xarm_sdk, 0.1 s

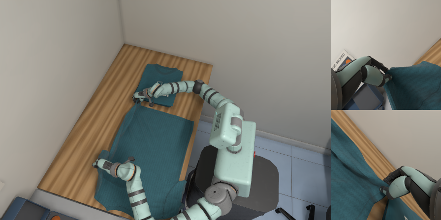R 687 -253 862, 17 0 -99, 99 0 17, 0, tips 14 36 102, 18 49 105, 3 48 105. L 695 237 982, 55 0 -84, -84 0 -55, 0, tips 16 -40 102, 18 -51 107, 2 -41 103. Base. Camera 326 529 2061, 12 -54 -83, -96 -29 5
right.set_servo_cartesian([687.2, -253.2, 862.1, 170.3, -0.1, 90.0])
right.set_gripper_position(0)
right.move_thumb(14.0, 36.0, 101.7)
right.move_index(17.7, 48.8, 105.0)
right.move_middle(2.8, 48.4, 104.6)
left.set_servo_cartesian([694.7, 237.5, 982.3, -146.7, -0.1, -90.0])
left.set_gripper_position(0)
left.move_thumb(16.4, -39.9, 101.9)
left.move_index(18.2, -51.0, 106.6)
left.move_middle(2.3, -41.2, 102.9)
base.move(0.0, 0.0, 0.0)

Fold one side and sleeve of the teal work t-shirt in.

right.set_servo_cartesian([677.8, -253.2, 861.6, 169.4, -0.1, 90.0])
right.move_thumb(17.0, 62.8, 85.6)
right.move_index(16.2, 25.8, 92.8)
right.move_middle(3.6, 38.0, 98.9)
left.set_servo_cartesian([661.5, 237.6, 979.4, -147.7, -0.1, -90.0])
left.move_thumb(18.3, -67.2, 84.7)
left.move_index(15.8, -22.4, 92.3)
left.move_middle(3.8, -34.8, 99.2)
base.move(-0.1, 0.0, 0.0)
